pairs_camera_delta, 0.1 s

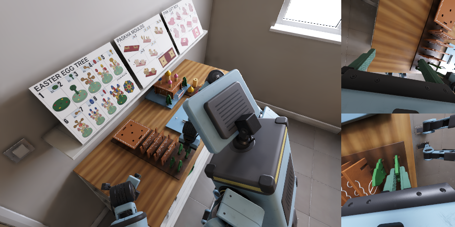R 105 222 1075, 1 68 73, 86 37 -35, 11. L -173 340 803, -5 32 94, 44 -84 31, 110. Base. Camera 1858, -1 -68 -74

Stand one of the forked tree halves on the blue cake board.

R: position x=+0 y=+0 z=+0 grip=-5 | L: position x=+0 y=+0 z=+0
